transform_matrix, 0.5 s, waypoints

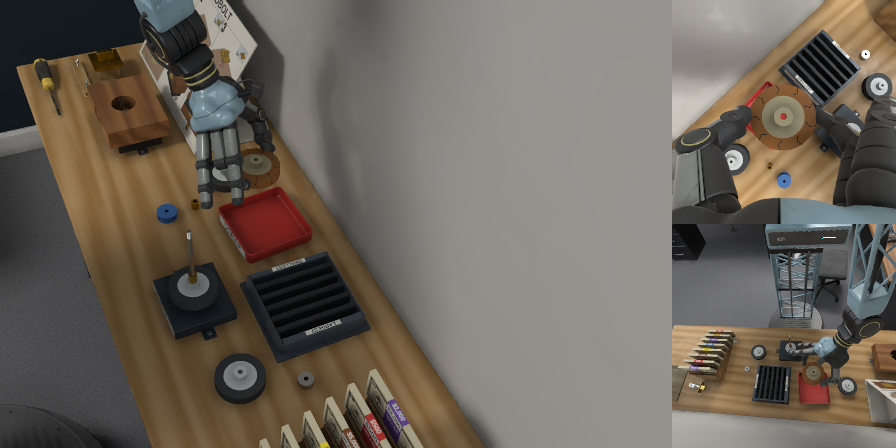R 691 99 1018, 35 -40 -85, -73 -68 1, 83, tips 0 -55 176, 30 117 163, 0 51 178, -30 126 156. Camera 297 -812 1944, 37 57 -74, 89 -45 9
matrix: 0.578 -0.735 0.354 0.691 -0.618 -0.678 -0.397 0.099 0.532 0.011 -0.847 1.018; gripper: 0.083; thumb: 0.000 -0.055 0.176; index: 0.030 0.117 0.163; middle: 0.000 0.051 0.178; ring: -0.030 0.126 0.156

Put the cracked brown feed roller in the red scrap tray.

matrix: 0.604 -0.701 0.379 0.720 -0.594 -0.713 -0.372 0.117 0.531 0.000 -0.847 0.879; gripper: 0.068; thumb: 0.000 -0.042 0.175; index: 0.030 0.123 0.158; middle: 0.000 0.029 0.175; ring: -0.030 0.125 0.155
